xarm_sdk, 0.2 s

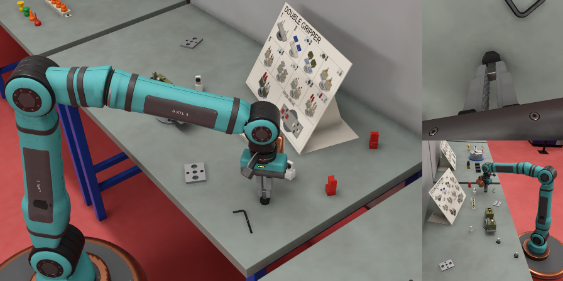R 538 -413 33, 0 0 -100, -62 79 0, 10. Base. Camera -164 -1333 1119, 41 67 -62, 82 -57 -8
arm.set_servo_cartesian([537.7, -413.1, 33.3, -180.0, 0.0, -141.8])
arm.set_gripper_position(81)
base.move(0.0, 0.0, 0.0)

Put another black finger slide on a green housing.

arm.set_servo_cartesian([538.0, -413.3, 41.8, -179.9, 0.0, -141.8])
arm.set_gripper_position(3)
base.move(0.1, 0.2, 0.0)
